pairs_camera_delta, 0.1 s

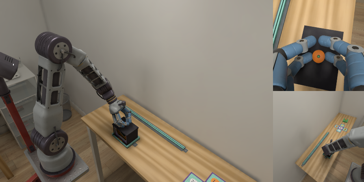R -57 186 1141, 50 84 19, -56 49 -67, 3, tips 18 -11 143, 18 8 142, -18 19 145, -18 -19 145. Camera 1767, -1 -81 -58

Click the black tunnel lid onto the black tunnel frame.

position x=+0 y=+2 z=+2 thumb thumb_x=+0 thumb_y=+0 thumb_z=+0 index index_x=+0 index_y=+0 index_z=+0 middle middle_x=+0 middle_y=-12 middle_z=-4 ring ring_x=+0 ring_y=+13 ring_z=-4
